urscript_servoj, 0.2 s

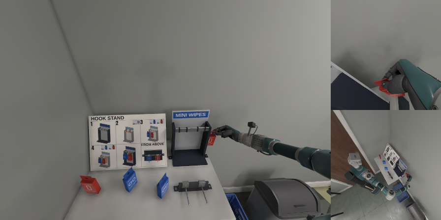R joints 92 91 -125 72 -155 -38 -41, 512 -537 132, 53 77 -34, 82 -58 -3, 0, tips 15 43 124, 17 53 125, 6 45 63, -10 43 56, -22 42 51. Torso joints 686. Base. Head -24 30. Camera 135 -44 612, 79 -35 -50, -41 -91 0
servoj([1.6095, 1.5911, -2.1888, 1.2640, -2.7086, -0.6555, -0.7139])
rq_move(255)
set_thumb([0.015, 0.043, 0.124])
set_index([0.017, 0.053, 0.125])
set_middle([0.006, 0.045, 0.063])
set_ring([-0.010, 0.043, 0.056])
set_little([-0.022, 0.042, 0.051])
set_torso([0.686])
set_base([0.000, 0.000, 0.0000])
set_head([-0.4195, 0.5251])

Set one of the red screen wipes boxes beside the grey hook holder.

servoj([1.5631, 1.7282, -2.0967, 1.4114, -2.8956, -0.6441, -0.6012])
set_thumb([0.019, 0.069, 0.111])
set_index([0.021, 0.026, 0.111])
set_ring([-0.010, 0.044, 0.055])
set_little([-0.021, 0.042, 0.051])
set_head([-0.4182, 0.5275])
